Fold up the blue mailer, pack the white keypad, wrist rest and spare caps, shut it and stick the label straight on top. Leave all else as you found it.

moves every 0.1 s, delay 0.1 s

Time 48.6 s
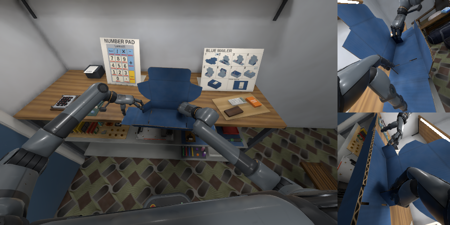C550 R519634364505583555418472549000t512538622i524550624m506552625r486543556e593612259 L444633366516599507408517466096t517513622i529396624m506394625r487460566e391588272 E494549

L542504500499506500500m500494499
L541505508499506500500m500488498
R501515501 L537505514499505501500m500484497
L529504515500505502500i499506502m500479496
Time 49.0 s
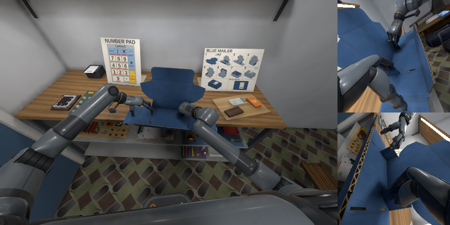C549 R520634365506583555418473550000t513538622i524552625m506550625r486543556e593612259 L459632365518598506406519470096t517513622i530389621m506407627r487460566e396590276 E494549

R499514501 L510505503500502502500i499511504m500475495
L496501485499500501500i499514506m500472494
R497514500 L485483475498499503500i498516506m500470492
L480463474499497504500i500503501m500485494e470482479
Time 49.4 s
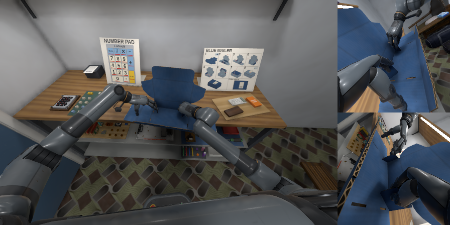C550 R520634364506583555418473550000t513539621i524553625m506550625r486543556e592612259 L463632363518598506406519471096t517513622i529394624m506393625r487460566e396591276 E494549

L473466468499495504500i500496499m500504501
L465481460498494503500m500512504
R497514501 L462492453498494503500i500497499m500512504
L464500450498494502500m500507502
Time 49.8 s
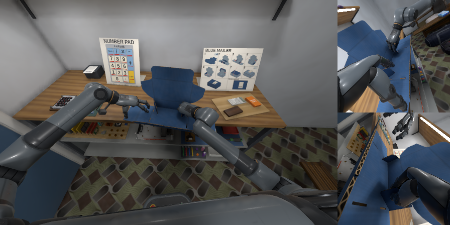C550 R520634364506583555418473550000t513539621i524553625m506551625r486543556e592612259 L451619348512599506408514464096t517513622i529395624m506385622r487460566e382584261 E494549

L469510448499493500500
L475518451499491499500
R501514500 L486528468499493499500
L493536488500496499500
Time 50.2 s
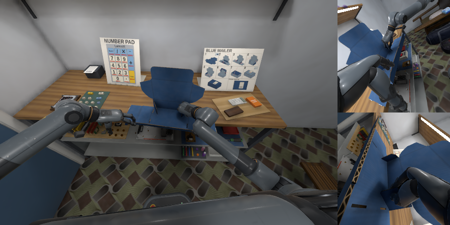C550 R519634365506583555418473550000t513539621i524553625m506551625r486543556e592612259 L439622325511599507412513454096t517513622i529394623m506392624r487460566e372575234 E494549

L496538503500498499500
L497535511
L496525517499501501500
L496513523499503501500
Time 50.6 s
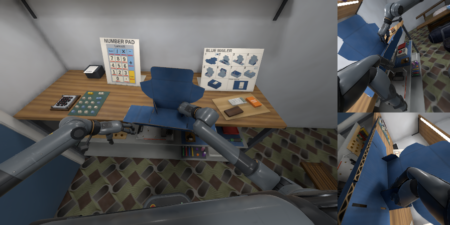C550 R520634364506583555418473550000t513539621i524552625m506551625r486543556e592612259 L437637323512599507414514450096t517513622i529394623m506392624r487460566e374580230 E494549

L497500531499506502500
L499490537498508503500
L506484541498512504500
L515484541498515504500
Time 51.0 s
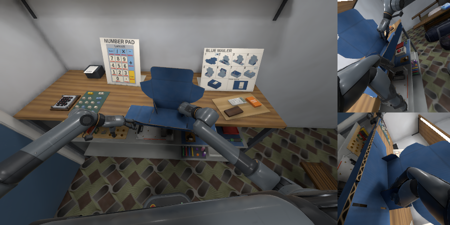C550 R520634364506583555418473550000t513539621i524552625m506551625r486543556e592612259 L436638335510599505410511458096t517513622i529394623m506393624r487460566e377585244 E494549

L524486537499516503500
L531490530500516503500
L537495519500516502500
L538499510500517501500m500499500
